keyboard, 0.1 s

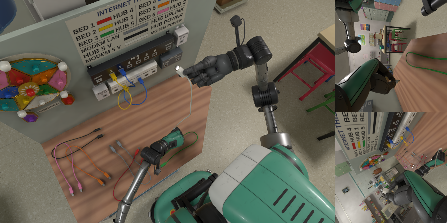R 96 503 333, -81 -28 -51, -43 88 20, 0, tips 16 36 125, 16 58 126, 7 45 62, -10 43 56, -22 42 51. L 124 982 307, 3 69 72, -99 11 -6, 0, tips 14 -39 124, 17 -48 124, 7 -44 65, -10 -41 58, -21 -41 53. Base. Camera 1099, 9 92 39, 100 -9 0

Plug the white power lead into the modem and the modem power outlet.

R> x1 L> thumb 0 6 2 index -2 -7 3 middle 0 1 1 ring 1 1 2 little 0 0 2
